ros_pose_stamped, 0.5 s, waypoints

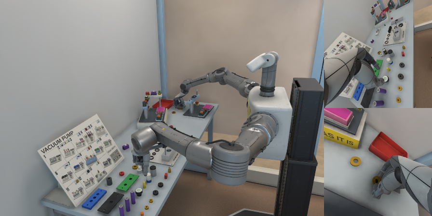R 665 -704 786, -17 3 -98, 97 -17 -18, 12, tips 16 31 123, 18 71 123, 7 47 78, -11 43 70. L 545 377 932, 0 0 -100, -59 81 0, 18, tips 15 -27 134, 17 -75 135, 7 -47 80, -11 -44 71. Base. Camera 145 1240 1583, 31 -88 -36, -95 -31 -5
right_pose: {position: {x: 0.6653, y: -0.7040, z: 0.7865}, orientation: {x: -0.763, y: -0.640, z: 0.058, w: 0.067}}
right_gripper: {position: 0.0122}
right_thumb: {thumb_x: 0.0163, thumb_y: 0.0305, thumb_z: 0.1226}
right_index: {index_x: 0.0178, index_y: 0.0711, index_z: 0.1231}
right_middle: {middle_x: 0.0067, middle_y: 0.0468, middle_z: 0.0785}
right_ring: {ring_x: -0.0106, ring_y: 0.0435, ring_z: 0.0699}
left_pose: {position: {x: 0.5449, y: 0.3767, z: 0.9320}, orientation: {x: -0.309, y: 0.951, z: 0.001, w: 0.003}}
left_gripper: {position: 0.0178}
left_thumb: {thumb_x: 0.0146, thumb_y: -0.0268, thumb_z: 0.1344}
left_index: {index_x: 0.0167, index_y: -0.0746, index_z: 0.1353}
left_middle: {middle_x: 0.0069, middle_y: -0.0470, middle_z: 0.0797}
left_ring: {ring_x: -0.0109, ring_y: -0.0438, ring_z: 0.0712}
base: {forward: 0.0000, left: 0.0000, turn_left: 0.000}

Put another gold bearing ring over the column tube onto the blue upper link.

right_pose: {position: {x: 0.6568, y: -0.6992, z: 0.8243}, orientation: {x: -0.757, y: -0.647, z: 0.060, w: 0.068}}
right_gripper: {position: 0.0000}
right_thumb: {thumb_x: 0.0174, thumb_y: 0.0416, thumb_z: 0.1194}
right_index: {index_x: 0.0199, index_y: 0.0627, index_z: 0.1198}
right_middle: {middle_x: 0.0067, middle_y: 0.0468, middle_z: 0.0725}
right_ring: {ring_x: -0.0106, ring_y: 0.0435, ring_z: 0.0642}
left_pose: {position: {x: 0.5452, y: 0.3762, z: 0.9321}, orientation: {x: -0.309, y: 0.951, z: 0.000, w: 0.002}}
left_gripper: {position: 0.0182}
left_thumb: {thumb_x: 0.0150, thumb_y: -0.0268, thumb_z: 0.1344}
left_index: {index_x: 0.0167, index_y: -0.0748, index_z: 0.1360}
left_middle: {middle_x: 0.0069, middle_y: -0.0471, middle_z: 0.0800}
left_ring: {ring_x: -0.0110, ring_y: -0.0437, ring_z: 0.0713}
base: {forward: 0.0000, left: 0.0002, turn_left: 0.000}
